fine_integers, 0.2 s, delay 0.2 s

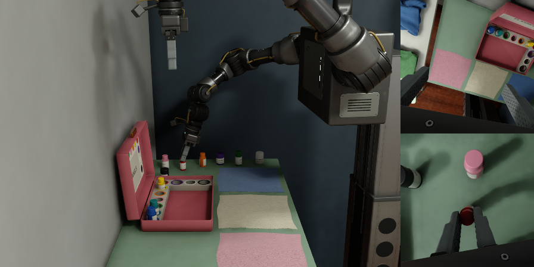R 566 -379 58, 34 4 -94, 9 -100 -1, 20. L 587 236 557, 0 0 -100, 0 -100 0, 110. Camera 575 1427 723, -5 -95 -30, -100 6 -2
56571,-37947,5832,-30694,-1294,-5390,1995,58725,23639,55670,-31414,-1,0,11000

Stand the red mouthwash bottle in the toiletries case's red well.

56524,-37913,6607,-30693,-1285,-5407,1692,58723,23646,55668,-31415,0,-3,11000
